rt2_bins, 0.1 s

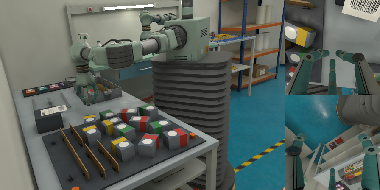R 384 -203 200, 0 0 -100, 10 100 0, 142, tips 0 -82 147, 71 41 147, -71 41 147. L 357 502 88, -2 2 -100, 99 11 -2, 22, tips 0 19 146, 16 -9 146, -16 -10 146. Base. Camera -382 1279 478, 46 -82 -34, -88 -47 -8

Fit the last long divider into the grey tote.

0 128 128 128 128 128 128 0 128 128 128 128 128 128 128 128 128 120 143 128 127 127 144 214 128 128 128 129 127 128 128 128 128 128 128 128
